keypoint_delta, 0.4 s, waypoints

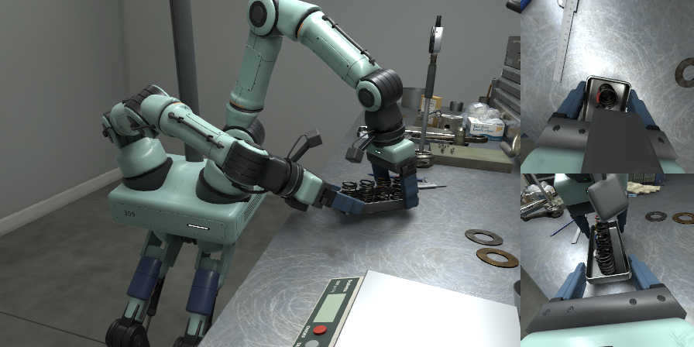R 175 305 784, 86 39 34, 36 0 -93, 75. L 292 306 829, 31 94 12, 36 0 -93, 75. Camera 337, 1 31 95, 100 -4 0

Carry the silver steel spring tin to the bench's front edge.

R500481500504500490495499510 L499481500498499510506498490
